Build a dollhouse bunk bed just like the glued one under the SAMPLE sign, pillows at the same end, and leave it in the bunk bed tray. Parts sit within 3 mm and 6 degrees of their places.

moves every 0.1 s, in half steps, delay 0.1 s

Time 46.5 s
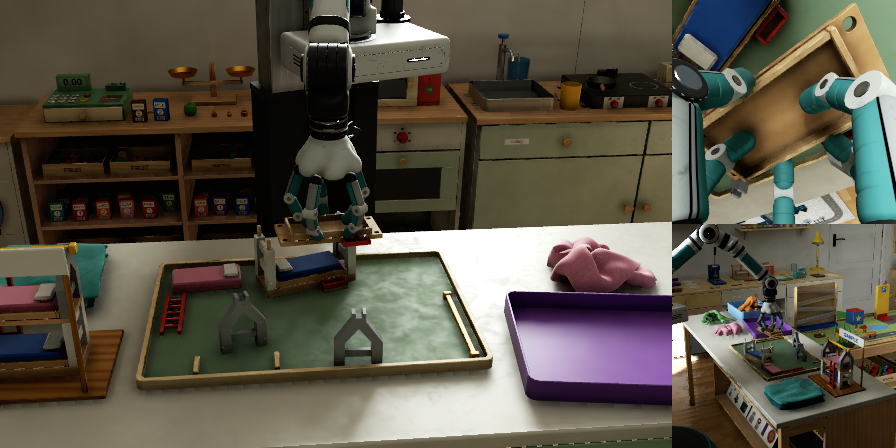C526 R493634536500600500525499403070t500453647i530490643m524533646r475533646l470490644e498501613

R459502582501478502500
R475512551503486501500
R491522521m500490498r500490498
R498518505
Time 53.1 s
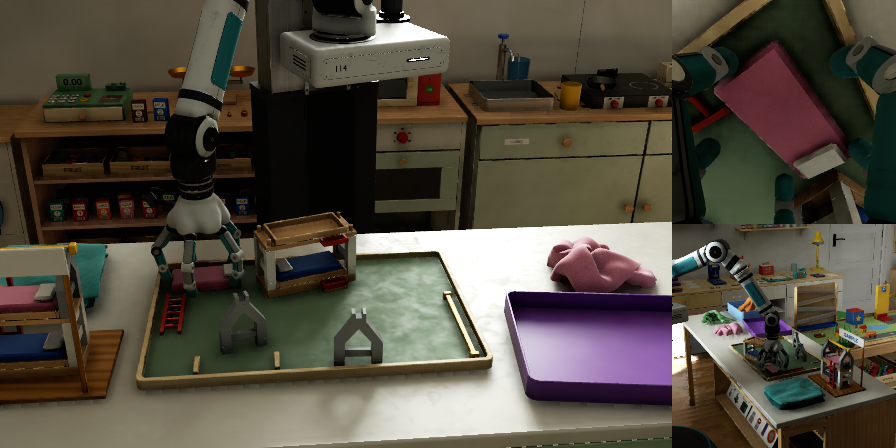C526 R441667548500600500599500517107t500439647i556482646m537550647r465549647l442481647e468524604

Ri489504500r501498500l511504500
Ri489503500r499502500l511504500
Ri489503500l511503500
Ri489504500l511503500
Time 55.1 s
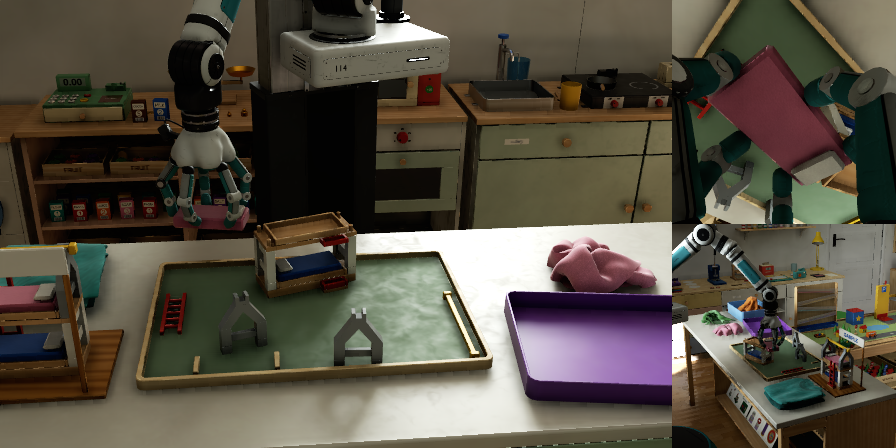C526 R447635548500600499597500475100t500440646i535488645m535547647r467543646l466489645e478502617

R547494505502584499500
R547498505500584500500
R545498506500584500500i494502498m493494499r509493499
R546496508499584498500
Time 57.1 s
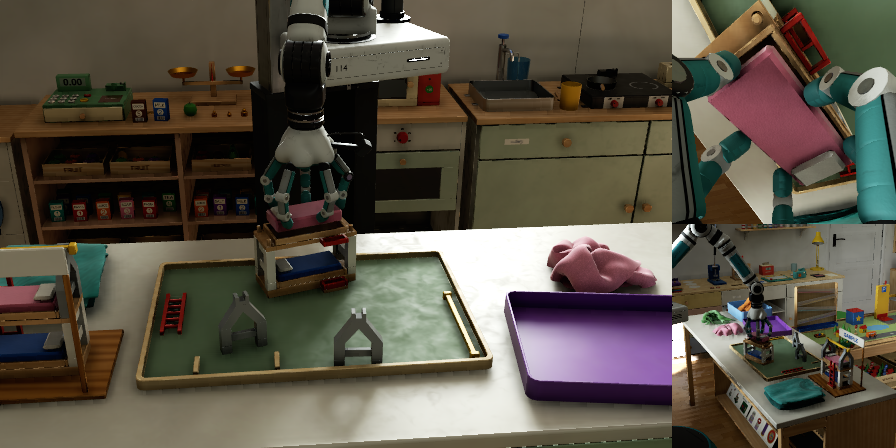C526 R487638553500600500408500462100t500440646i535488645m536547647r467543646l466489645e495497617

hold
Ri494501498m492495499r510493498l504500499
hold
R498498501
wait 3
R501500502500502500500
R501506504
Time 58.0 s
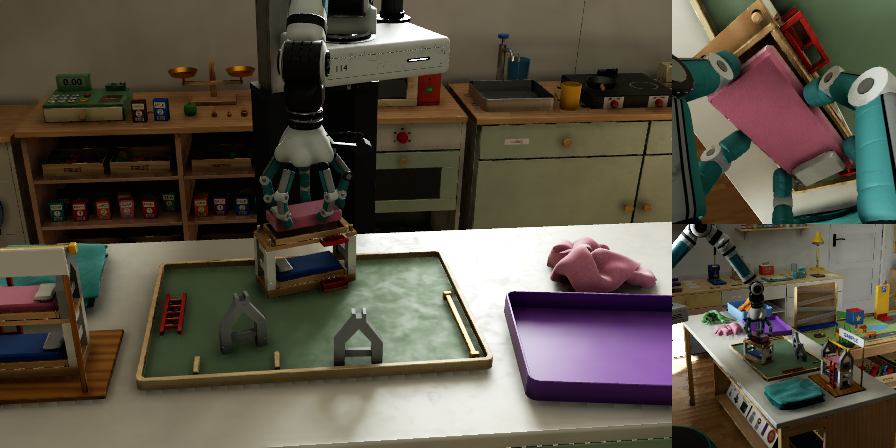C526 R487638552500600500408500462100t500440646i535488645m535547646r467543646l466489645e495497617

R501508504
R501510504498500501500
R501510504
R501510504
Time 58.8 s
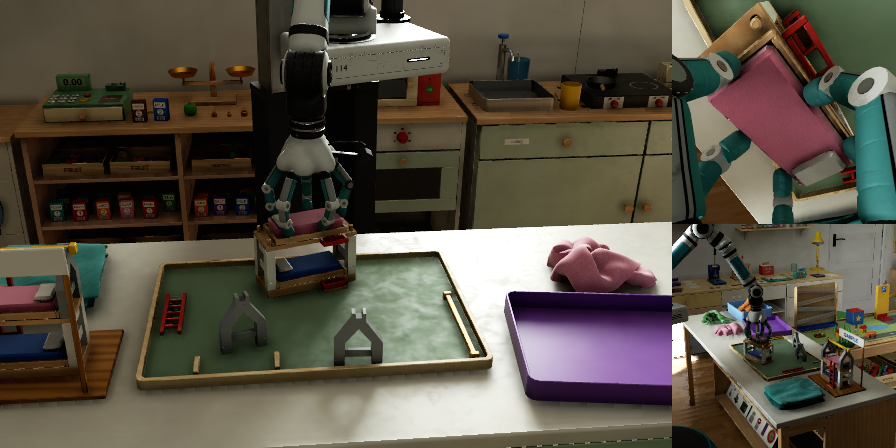C526 R487642553500600499407499462100t500440646i535488645m535547646r467543646l466489645e495499615

hold
R501498502
hold
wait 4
Rt500503500i497501500m495497500r506497500l502500500
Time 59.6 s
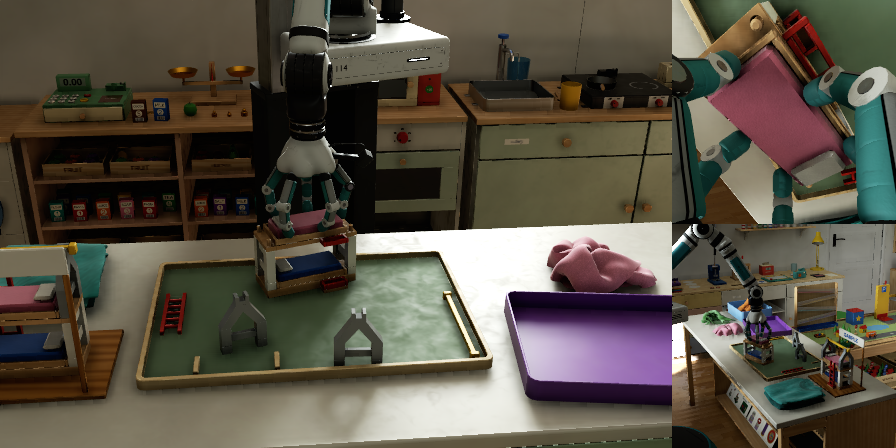C526 R487643553500600499407499462101t500439647i536488646m536547647r466544646l465489645e495499615

R501498502t500501500i499500500m499500500r501500500l501500500
Rt500499500i501500500m500501500r500501500l499500500
Rm500501500
Rt500499500i501499500m500501500r500501500l499499500
Rt500499500i501499500m500501500r500501500l499499500
Rt500495500i504498500m502504500r498504500l496498500
R499496503t500492500i512496501m504508500r496508500l488496501
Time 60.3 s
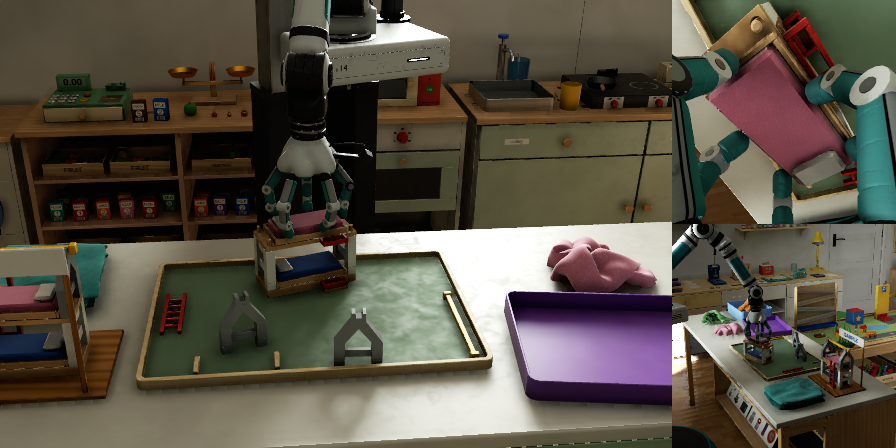C526 R487643553500600499407499462104t500438647i537487645m537549646r465545646l464488645e495499615

R499482503t500490500i518495501m506510500r493512500l481494501
R499466503i520494501m504507500r495508500l479494501
R501462502t500497500i517495500m501502500r498503500l482494501
R501468502t500501500i511497500m499499500l488496500
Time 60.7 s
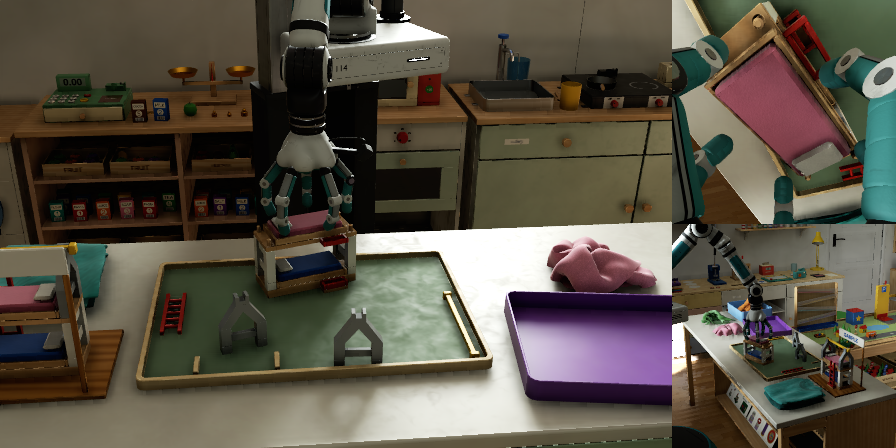C526 R487638553500600499407499462126t500427647i556481647m542558647r459555646l444482647e496496618

R500482500t500502500m498498500
Rt500503500m498498500
Rt500503500m499498500
Rt500503500
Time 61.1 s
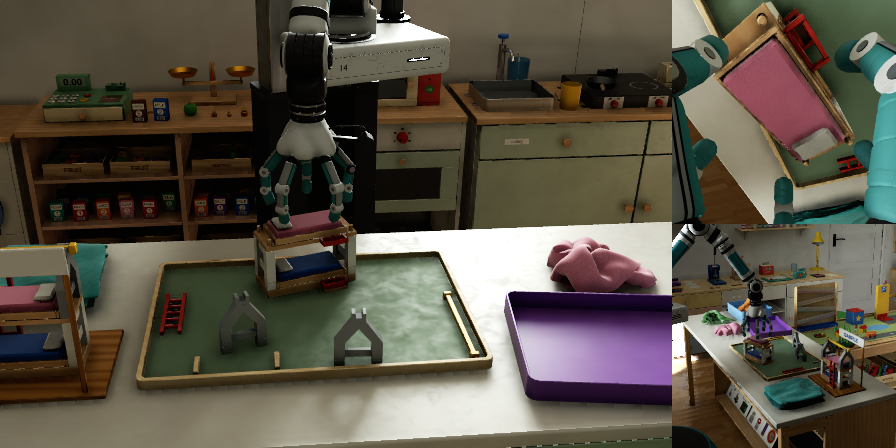C526 R487635553500600499407499462123t500430647i564479647m541556647r460555646l436479646e496495619

R496496501498500501500t500503500i499500500m499499500r502498500l502501500
R484494493490502502500t500506500i495501500m497496500r504496500l505502500
R470490484482506505500t500508500i492502500m495494500r505493500l508503500
R446486472471510507500t500510500i490503500m494492500r506492500l510503500
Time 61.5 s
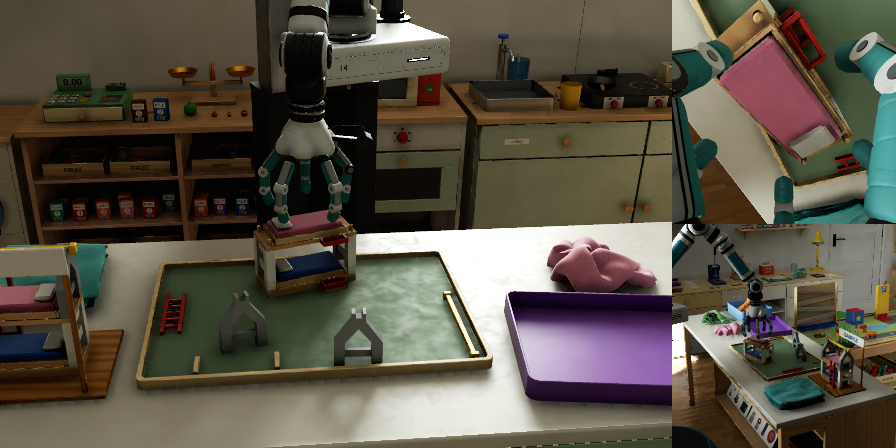C526 R485635552499600495407497463115t500435647i562480647m539554647r462553646l439480646e495494621

R427486460462514508500t500508500i489504500m493491500r506491500l511504500
R412486450466516507500t500506500i496502500m494491500r503496500l505502500
R403490443475516503500i496502500m497496500r503496500l505502500
R399498438495518498500t500504500i497501500m498497500r502497500
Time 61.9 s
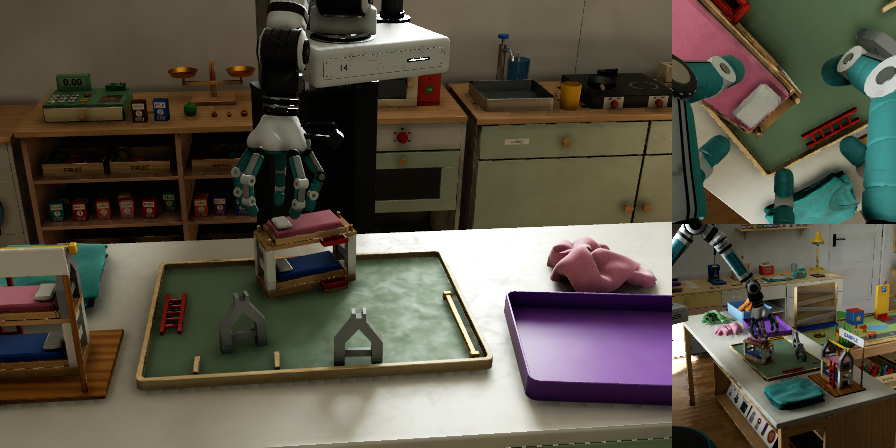C526 R469632541493596473404486475093t500445647i552483647m532544647r468545646l448483646e489494622

R399506438513518495500t500501500m499498500r502498500
R414518443525516492500t500505499i492502499m495493499r505494499l507502499
R429530455532512488500t500502500i499500500m499499500r501499500l501500500
R443544464532510488500
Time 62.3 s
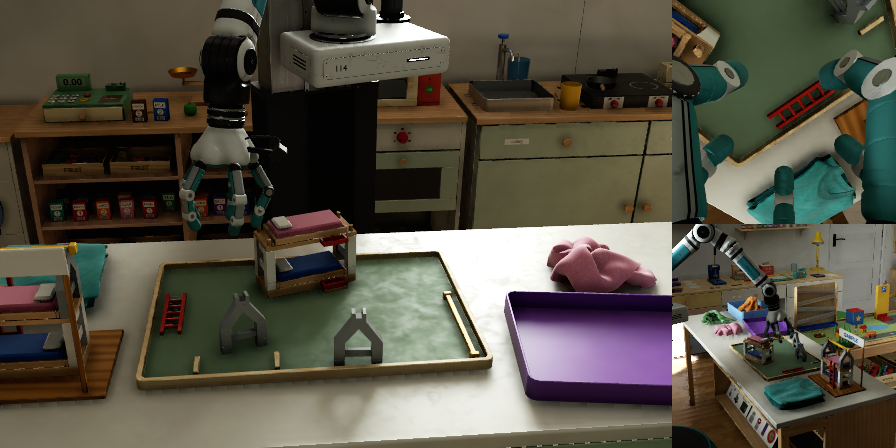C526 R450635529495599484401492486084t500449646i547485646m529539646r471540646l453485646e478509609

R458574475523508493500
R475598486514504497500i501500500
R490600495
R498586501
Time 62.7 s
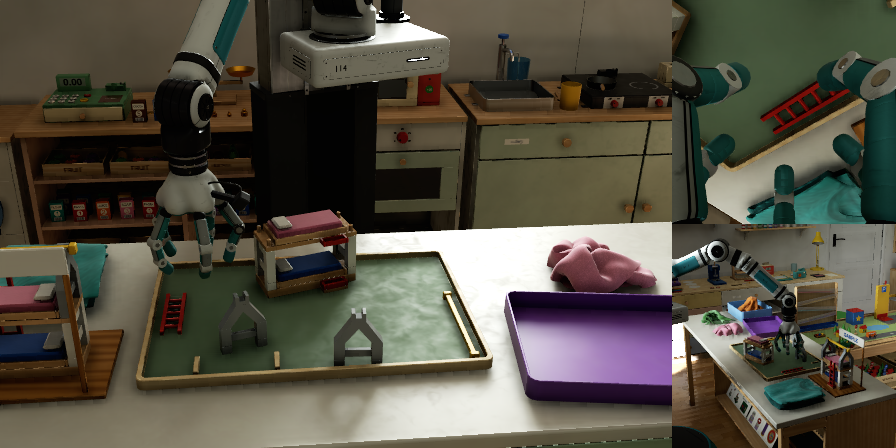C526 R442652524500600501401500490086t500449647i548484647m530541647r470541646l452484646e472530599

R501560502
R503534501
R501514502
hold
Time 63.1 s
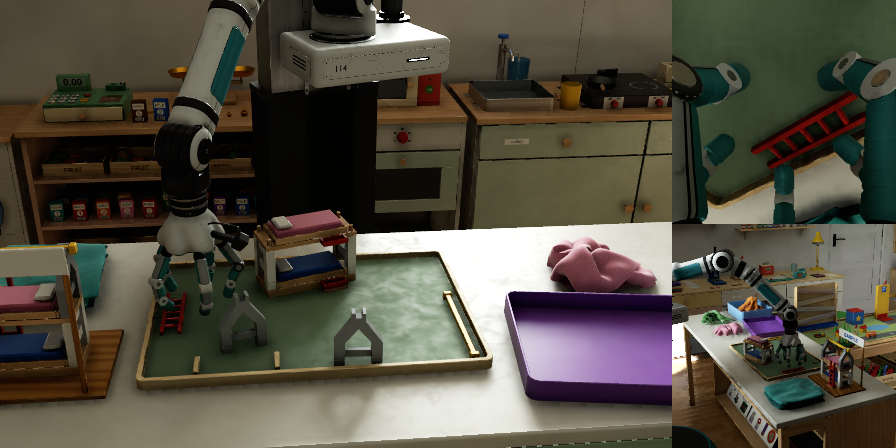C526 R442664524500600500401500490086t500449647i548484647m530541647r470541646l452484646e471536597

hold
hold
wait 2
R503496501
R503496503
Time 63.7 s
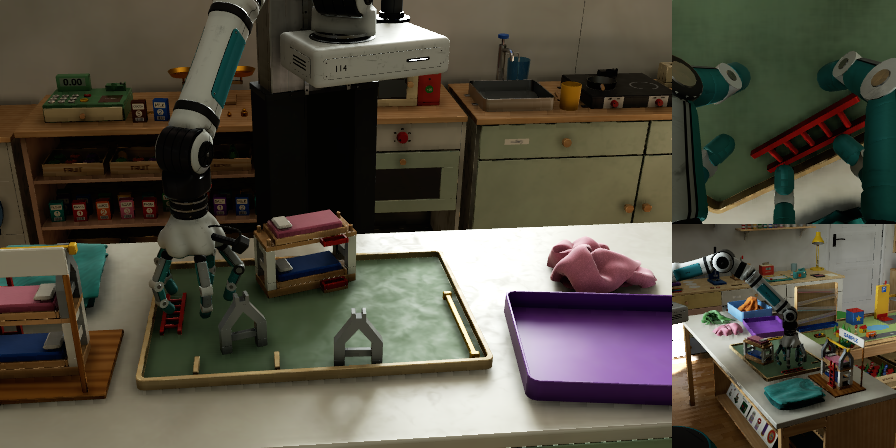C526 R442664524500600500401500490086t500449647i548484647m530541647r470541646l452484646e471536597

hold
R501498502500502500500
hold
hold
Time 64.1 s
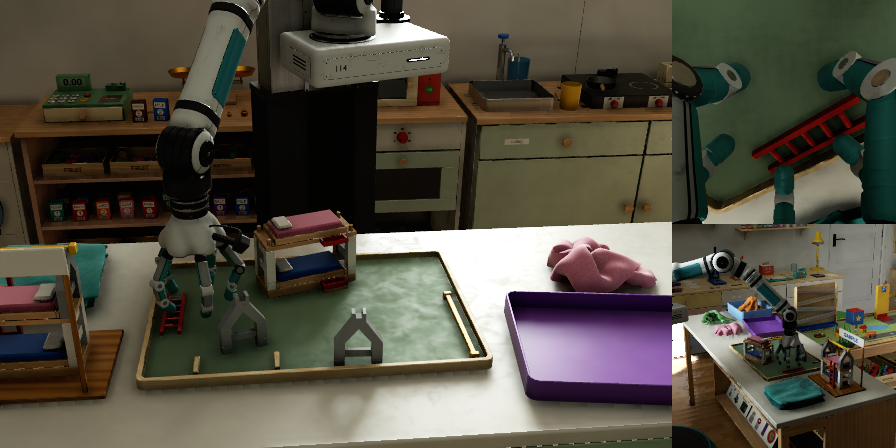C526 R442664524500600500400500491086t500449647i548484647m530541647r470541646l452484646e472536597

R501506504
R501518504
R501524502
R501522502
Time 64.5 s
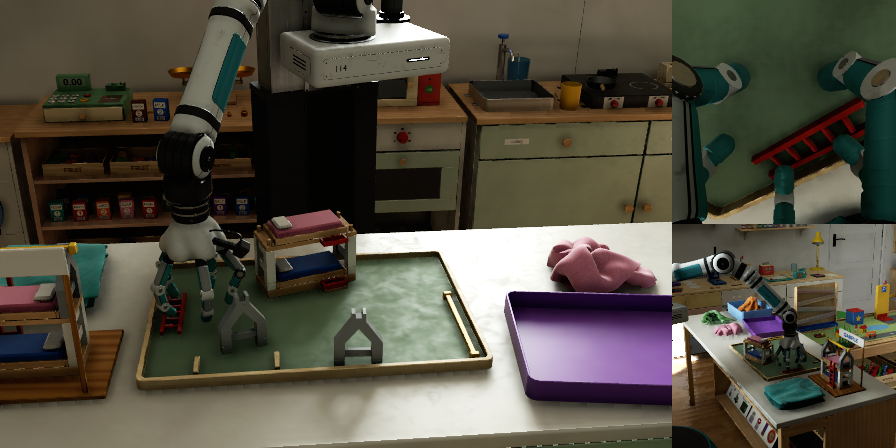C526 R442668524500600500400500491086t500449647i548484647m530541647r470541646l452484646e471538596

R509512501
R520502503
R525498503
R521496505
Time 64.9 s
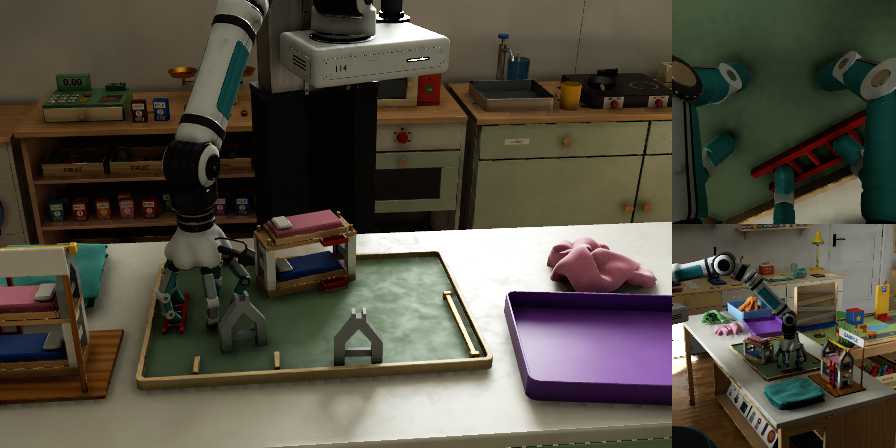C526 R445669524500600500400500491086t500449647i548484647m530541647r470541646l452484646e473538595

R514488503
R505476502
R499472503
R499474503
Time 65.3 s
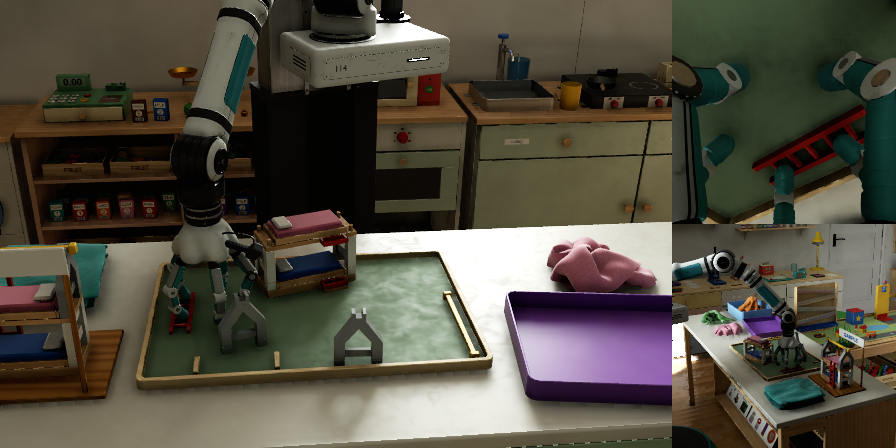C526 R447666525500600500400500491086t500449647i548484647m530541647r470541646l452484646e474535596

R501482502
hold
hold
R498496501500476500500i501500500m501501500l499500500
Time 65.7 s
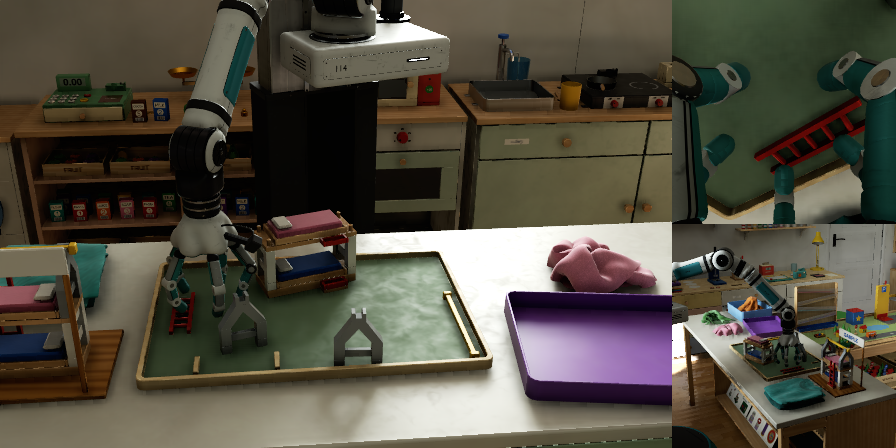C526 R447664524500600500400500491086t500449647i548484647m530541647r470541646l452484646e474534596

R494494502500450500500t500496500i504499500m503504500r497503500l496499500
R493494503500430500500t500492500i507497500m505506500r495506500l492498500
R492494501500420500500t500490500i510497500m506508500r494509500l490497500
R492494501500416500500t500491500i509497500m505507500r494508500l491497500
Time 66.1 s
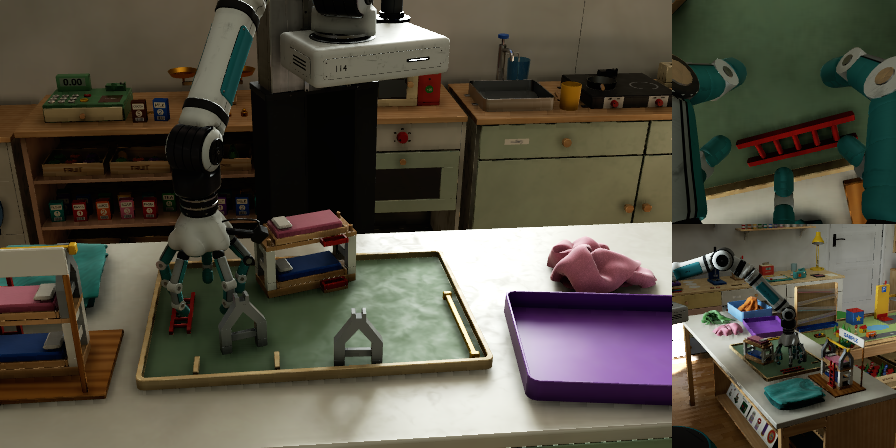C526 R445663524500600500412500453096t500443647i553483647m533545647r467545647l447483647e473534597

R490494502500414500500
R490494502500414500500r498502500
R492496501500414500500
R492496501500414500500
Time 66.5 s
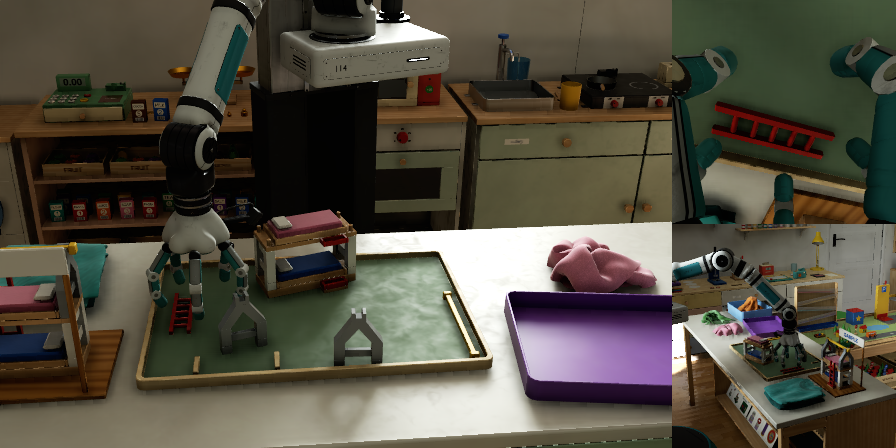C526 R443663524500600500464500407110t500436647i560481647m537551647r463551647l440481647e472534597

R490494502500416500500
R490492502500416500500
R492494501498414501500
R492494501498414501500
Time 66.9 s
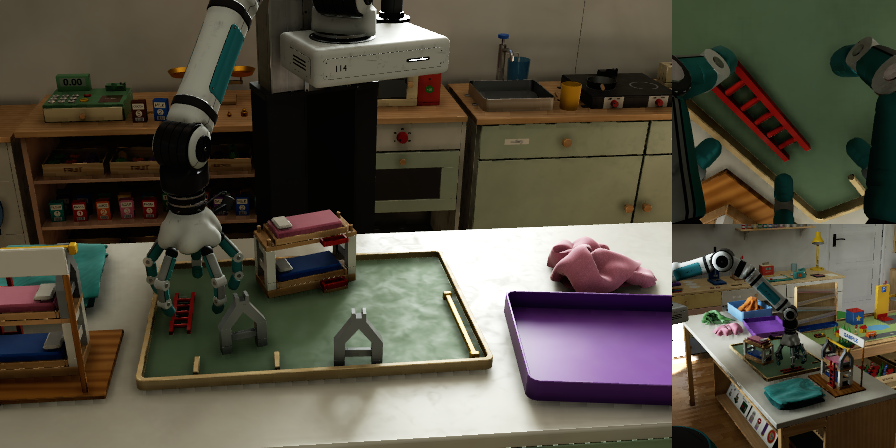C526 R441662524500600500526500404110t500436647i560481647m537551647r463551647l440481646e471534597

R490494502500416500500
R490494502501416502500
R492496501501418502500
R496504500500440500500
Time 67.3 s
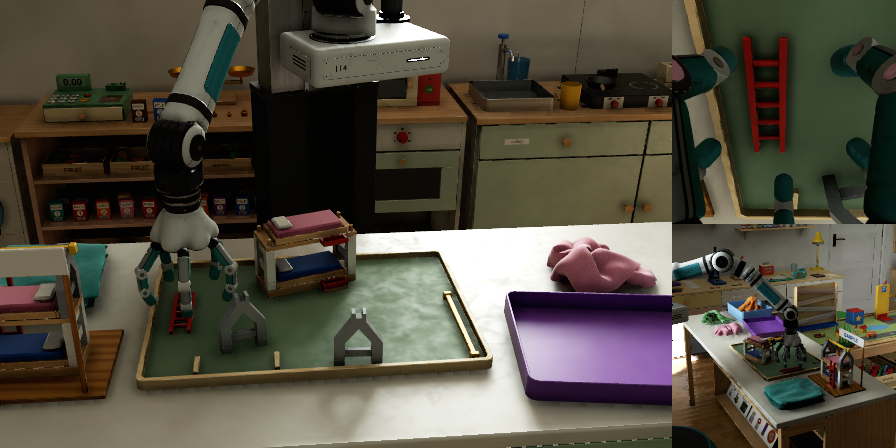C526 R439661524500600500573500431110t500436647i560481647m537551647r463551647l440481646e470535597

R498512501500468500500
R499510503500488500500
hold
hold
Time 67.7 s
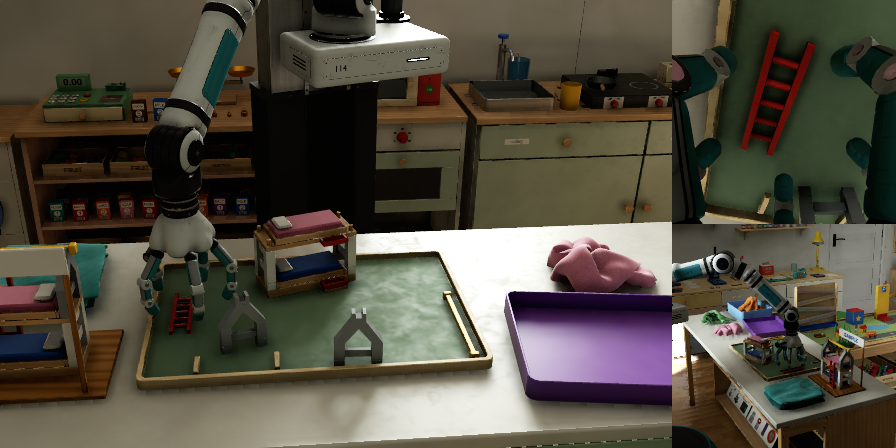C526 R438663524500600500586500449110t500436647i560481647m537551647r463551647l440481646e470537597

R501498502498500501500
hold
hold
R501512504t500502500i499500500m499499500r501499500l502500500
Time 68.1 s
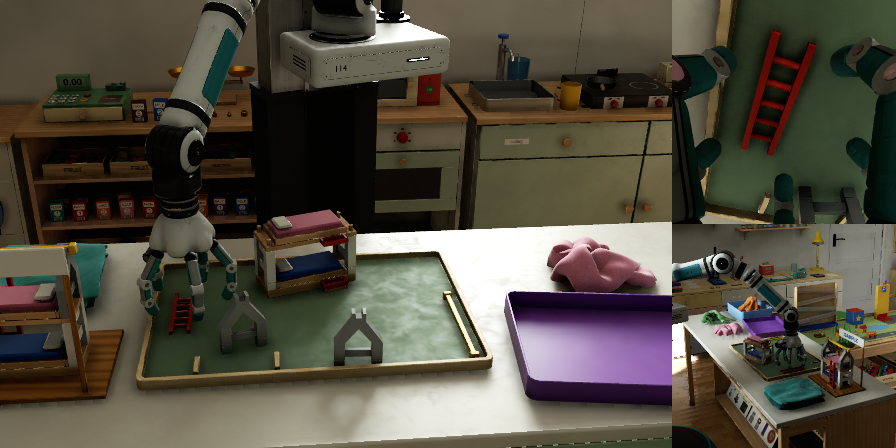C526 R438664524500600500586500449110t500436647i560481647m537551647r463551647l440481646e470537597

R503526503t500506500i495501500m497496500r503496500l505501500
R503530503t500509500i492503500m495493500r505493500l508503500
R501522502t500511500i490503500m494491500r507491500l510503500
Rt500511500i489504500m493491500r507491500l511504500
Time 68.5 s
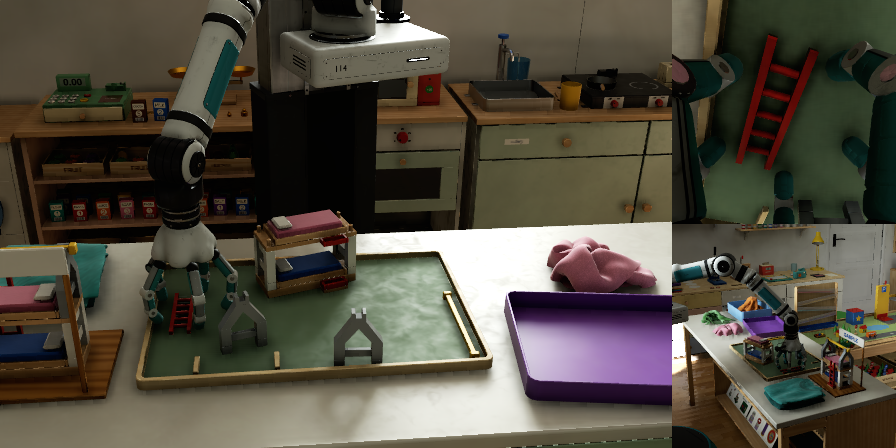C526 R439669524500600500586500449095t500445647i553483647m533545647r467545647l447483647e469541596

R501500502t500511500i489504500m493490500r507491500l511504500
Rt500511500i489504500m493490500r507490500l511504500
Rt500511500i489503500m493490500r507490500l511504500
R501498502t500511500i489503500m493490500r507490500l512503500
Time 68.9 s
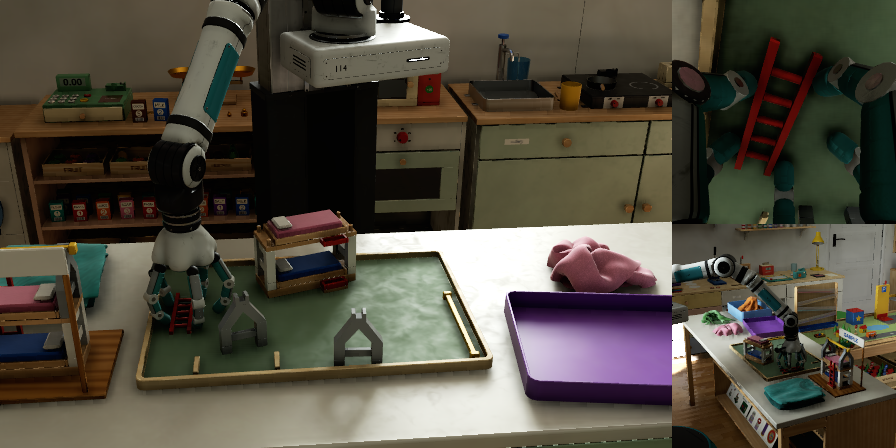C526 R439670524500600500586500449067t500458647i541487647m524533647r475534647l459487647e469541596

Rt500499500i488503500m493491500r507490500l500499500
Rt500498499i486503499m493491499r507489499
Ri485503499m494491500r507488499l497500499
Ri492501499m497496500r502494500
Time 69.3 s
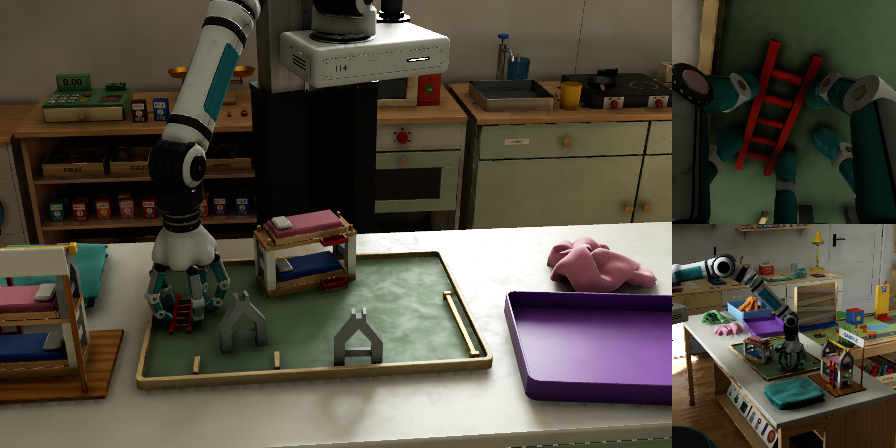C526 R439670524500600500586500449051t500457647i531492648m516523647r484525647l460485647e469541596

Ri492500499m498496500r502494500
Rt500503499i495500498m499498499r500496498l504503499
Rt500507498i491501496m496495497r503492496l509504498
Rt500510497i487501494m494492494r505489494l513506496
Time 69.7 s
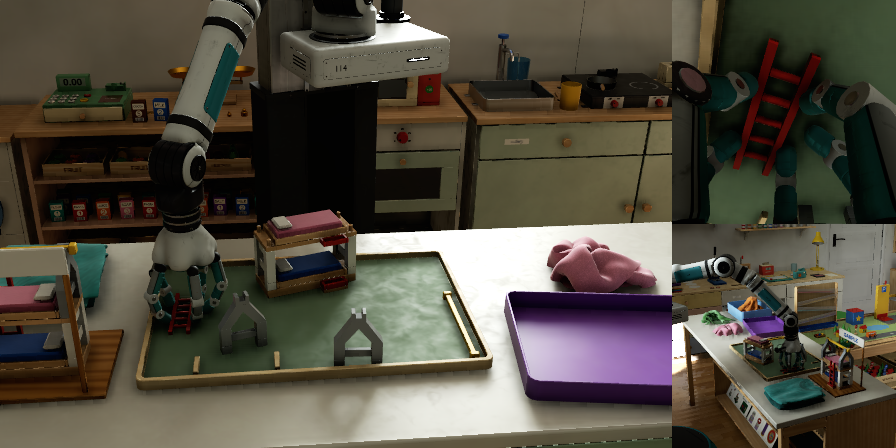C526 R439670524500600500586500449047t500457647i528494647m514519646r486523647l459485646e469541596

Rt500510497m494492495l513506496
Rt500507498i494497498m498497498r500493498l509505497
Rt500502500i495498499m501501501r499495499l505504499
Rt500502500i495498498m501501501r499495498l506504498
Rt500503500i493498498m499500500r500494498l507505498
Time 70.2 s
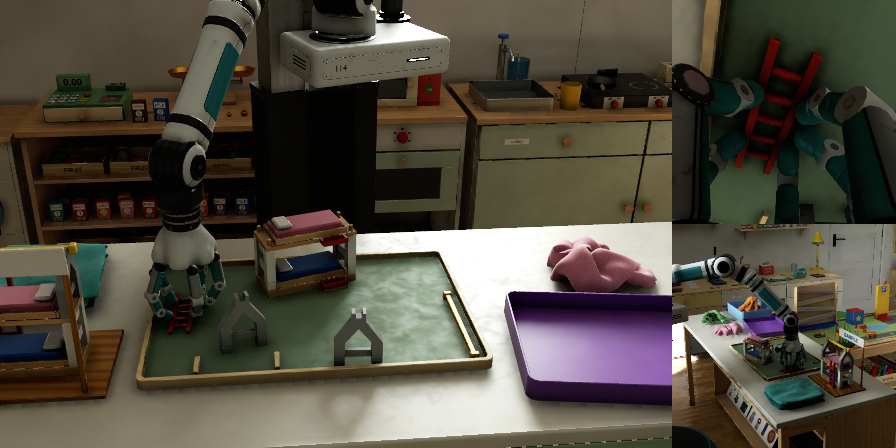C526 R438669524499600500586500449034t500463645i522497644m510513642r490519644l464486645e469541596

Rt500504499i492499497m498498499r501492497l509505497
hold
hold
R501500504
R501484504
